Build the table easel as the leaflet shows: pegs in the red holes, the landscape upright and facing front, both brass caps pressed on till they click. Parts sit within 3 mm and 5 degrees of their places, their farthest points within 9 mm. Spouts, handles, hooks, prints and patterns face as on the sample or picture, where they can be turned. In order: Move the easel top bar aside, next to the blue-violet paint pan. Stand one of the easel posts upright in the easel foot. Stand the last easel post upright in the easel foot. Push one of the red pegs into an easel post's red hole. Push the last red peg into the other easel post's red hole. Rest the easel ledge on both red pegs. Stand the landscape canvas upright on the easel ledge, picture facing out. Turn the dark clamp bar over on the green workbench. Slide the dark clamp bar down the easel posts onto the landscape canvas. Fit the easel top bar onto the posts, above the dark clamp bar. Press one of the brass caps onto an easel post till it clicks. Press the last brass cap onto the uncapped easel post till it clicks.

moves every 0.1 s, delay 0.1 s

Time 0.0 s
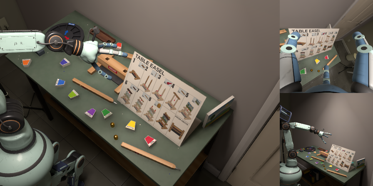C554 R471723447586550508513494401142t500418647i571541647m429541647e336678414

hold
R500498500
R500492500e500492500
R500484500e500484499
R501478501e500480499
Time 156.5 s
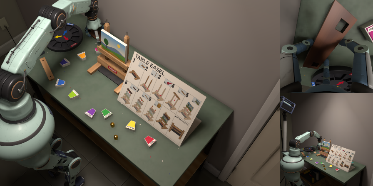C554 R426822587502600502432503427076t500453647i539523647m461523647e394723513

Rt500512497i486491496m514491496
Rt500517496i481488494m520487494
Rm517488495
Rt500521496i484487495m516487495
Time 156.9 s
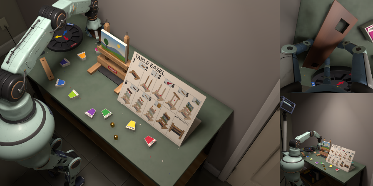C554 R426822587502600502432503427062t500454646i529521645m471521645e394723513

hold
hold
hold
R500489499500501500500
R500477498501503500500
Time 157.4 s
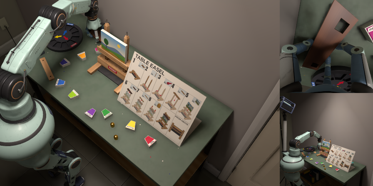C554 R426822587502600502432503427058t500454646i525521644m475521645e394723513

R500470496502509501500
R501470493503515501500i492487496m509487496
R501472491504517501500i490488496m510488496
R501473489504518501500
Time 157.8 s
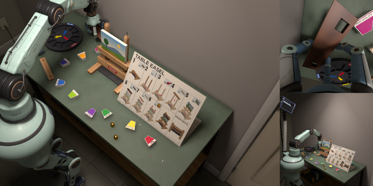C554 R427811585502600504423505436058t500454646i525520644m476520645e394711510

R501474488504519501500
R501475488504518501500
R502474487504518502500
R502474486504519502500
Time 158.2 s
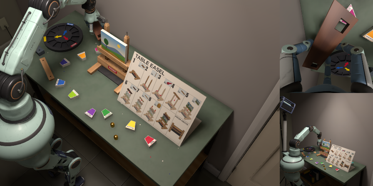C554 R427800580503599510408507460057t500454646i524521644m476521645e393697504

R503473486504519501500
R503472487505518501500
R505470487505518502500
R506469487504518502500
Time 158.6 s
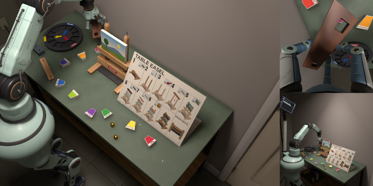C554 R428788575505598517401507489057t500454646i524521644m476521645e391685495

R507469488504518502500
R507468489505518502500
R507467488504519502500
R508467488504519502500
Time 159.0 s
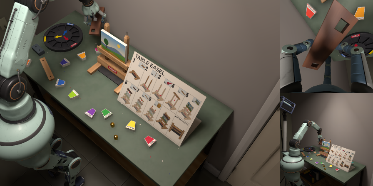C554 R431774570507597522401504517057t500454646i524521644m476521645e390675487

R508469489504518502500
R507469490504518503500
R506471490504518503500
R507472489504518503500
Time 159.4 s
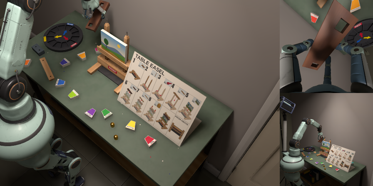C554 R435760565511596526410498544057t500454646i524521644m476521645e387668479

R506473489504518503500
R506472489504519503500
R506474488504519503500
R507476487504518504500
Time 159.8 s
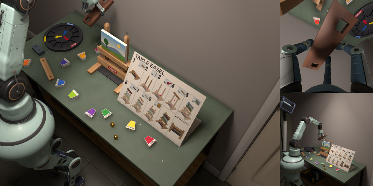C554 R438748560514595528426491567057t500454646i524521644m476521645e385663472

R507477486504518504500
R507478486504518503500
R507480485504518503500
R508482485504519504500
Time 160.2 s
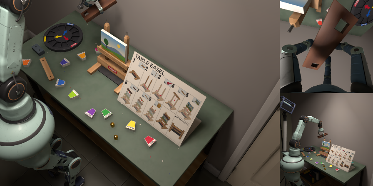C554 R441738554517594530448483584057t500454646i524521644m476521645e382659465

R510485484503519504500
R511488483503518504500
R512490482503518504500
R511492481503518505500
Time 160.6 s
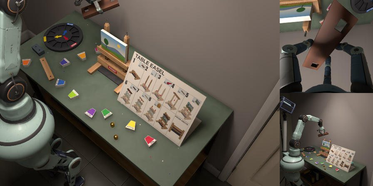C554 R445731547520593530475476594057t500454646i524521644m476521645e381656460

R512495480502518505500
R513497480502518505500
R513500480502518505500
R513502479501519506500i492488496m508488496
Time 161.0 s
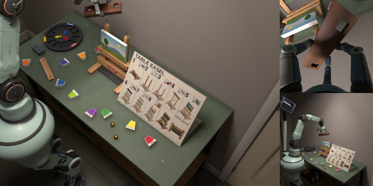C554 R450729539521594528503471596057t500454646i524521644m476521645e381655457

R512503479501519506500
R512504479501518506500
R512505479501518506500
R513506480501518506500
